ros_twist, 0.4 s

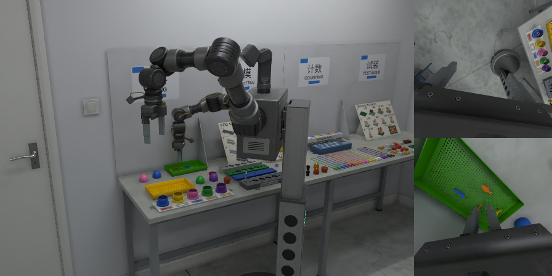R 612 -328 879, -1 0 -100, -18 98 0, 18. L 357 523 1287, 0 0 -100, 0 -100 0, 110. Base. Camera -229 1710 1660, 30 -91 -28, -95 -31 0

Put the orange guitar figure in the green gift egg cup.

right_twist: {linear: {x: 0.034, y: -0.021, z: -0.028}, angular: {x: -0.01, y: -0.01, z: -0.72}}
right_gripper: {position: 0.018}
left_twist: {linear: {x: 0.000, y: 0.000, z: 0.000}, angular: {x: 0.00, y: 0.00, z: 0.00}}
left_gripper: {position: 0.110}
cmd_vel: {linear: {x: 0.000, y: 0.000}, angular: {z: 0.000}}
